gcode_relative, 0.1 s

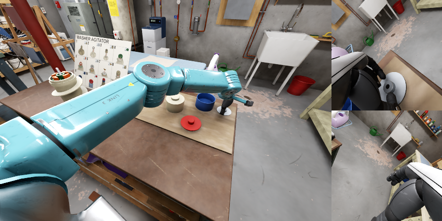R 398 -368 421, 0 0 -100, 100 0 0, 96, tips 15 -12 123, 21 106 124, 4 106 125. L 728 55 12, 0 0 -100, -100 1 0, 21, tips 17 -22 106, 17 -73 108, 6 -43 74. Base. Head 33 42. Camera 182 46 426, 62 41 -67, 55 -84 0

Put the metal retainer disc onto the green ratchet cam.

T2 G91 G1 X0.3 Y0.0 Z-0.5 A0.0 B0.0 C0.0 S21.8
